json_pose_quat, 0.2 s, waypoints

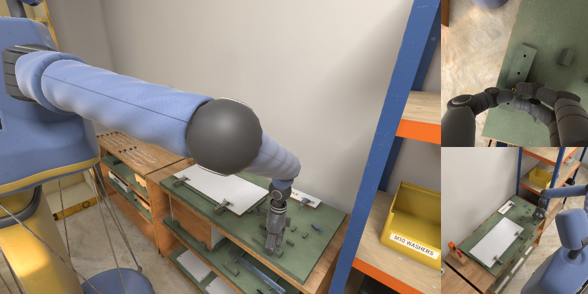R 652 -599 47, 0 0 -100, 89 45 0, 1, tips 0 -13 158, 15 11 160, -15 9 160. Base. Camera 133 -1008 751, 51 76 -40, 83 -56 -1
{"arm": {"position": [0.652, -0.599, 0.047], "rotation": [0.000, 0.524, 0.852, 0.002], "gripper": 0.001, "thumb": [0.000, -0.013, 0.158], "index": [0.015, 0.011, 0.160], "middle": [-0.015, 0.009, 0.160]}, "base": [0.000, 0.000, 0.000]}

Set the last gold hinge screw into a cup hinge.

{"arm": {"position": [0.651, -0.599, 0.046], "rotation": [0.000, 0.524, 0.852, 0.001], "gripper": 0.000, "thumb": [0.000, -0.012, 0.158], "index": [0.015, 0.010, 0.160]}}
